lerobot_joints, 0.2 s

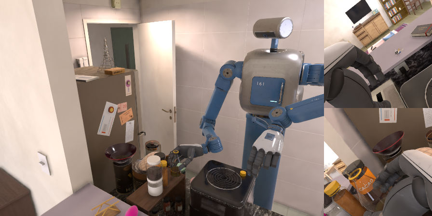R joints -8 21 -19 116 -55 -80 151, 647 -397 1227, 91 -18 -36, -19 -98 2, 55, tips 22 27 176, 30 102 178, 6 105 178, -17 103 172, -40 101 155. L joints 105 31 -125 124 25 -64 112, 688 30 1350, 24 -9 -97, -95 16 -26, 47, tips 21 -32 177, 34 -100 178, 9 -100 178, -14 -57 94, -30 -56 84. Torso joints 789. Camera 1602 93 1957, -81 -48 -34, -50 87 -3
{"right_j1.pos": -7.8, "right_j2.pos": 20.8, "right_j3.pos": -19.2, "right_j4.pos": 116.5, "right_j5.pos": -54.6, "right_j6.pos": -80.0, "right_j7.pos": 151.2, "right_grip.pos": 40, "right_thumb_x.pos": 22.5, "right_thumb_y.pos": 27.1, "right_thumb_z.pos": 176.5, "right_index_x.pos": 30.3, "right_index_y.pos": 101.7, "right_index_z.pos": 177.8, "right_middle_x.pos": 5.6, "right_middle_y.pos": 105.2, "right_middle_z.pos": 177.8, "right_ring_x.pos": -17.3, "right_ring_y.pos": 103.5, "right_ring_z.pos": 172.1, "right_little_x.pos": -39.6, "right_little_y.pos": 100.8, "right_little_z.pos": 155.2, "left_j1.pos": 104.9, "left_j2.pos": 30.7, "left_j3.pos": -125.4, "left_j4.pos": 124.3, "left_j5.pos": 25.3, "left_j6.pos": -63.5, "left_j7.pos": 112.1, "left_grip.pos": 34, "left_thumb_x.pos": 21.2, "left_thumb_y.pos": -32.4, "left_thumb_z.pos": 176.5, "left_index_x.pos": 34.0, "left_index_y.pos": -100.5, "left_index_z.pos": 177.7, "left_middle_x.pos": 9.0, "left_middle_y.pos": -100.3, "left_middle_z.pos": 177.6, "left_ring_x.pos": -13.9, "left_ring_y.pos": -57.3, "left_ring_z.pos": 94.1, "left_little_x.pos": -30.2, "left_little_y.pos": -55.6, "left_little_z.pos": 84.3, "t1.pos": 788.6}

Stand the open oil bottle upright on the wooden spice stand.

{"right_j1.pos": -7.9, "right_j2.pos": 20.8, "right_j3.pos": -19.1, "right_j4.pos": 116.3, "right_j5.pos": -54.5, "right_j6.pos": -80.0, "right_j7.pos": 151.1, "right_grip.pos": 30, "right_thumb_x.pos": 23.1, "right_thumb_y.pos": 56.5, "right_thumb_z.pos": 169.5, "right_index_x.pos": 29.8, "right_index_y.pos": 85.9, "right_index_z.pos": 174.1, "right_middle_x.pos": 6.0, "right_middle_y.pos": 94.7, "right_middle_z.pos": 175.2, "right_ring_x.pos": -17.2, "right_ring_y.pos": 100.8, "right_ring_z.pos": 171.6, "right_little_x.pos": -39.5, "right_little_y.pos": 100.6, "right_little_z.pos": 155.2, "left_j1.pos": 104.8, "left_j2.pos": 30.7, "left_j3.pos": -125.4, "left_j4.pos": 124.3, "left_j5.pos": 25.3, "left_j6.pos": -63.6, "left_j7.pos": 112.1, "left_grip.pos": 34, "left_thumb_x.pos": 21.3, "left_thumb_y.pos": -31.9, "left_thumb_z.pos": 176.7, "left_index_x.pos": 34.1, "left_index_y.pos": -100.4, "left_index_z.pos": 177.8, "left_middle_x.pos": 9.0, "left_middle_y.pos": -100.6, "left_middle_z.pos": 177.7, "left_ring_x.pos": -13.9, "left_ring_y.pos": -57.4, "left_ring_z.pos": 94.1, "left_little_x.pos": -29.9, "left_little_y.pos": -55.6, "left_little_z.pos": 84.2, "t1.pos": 788.8}
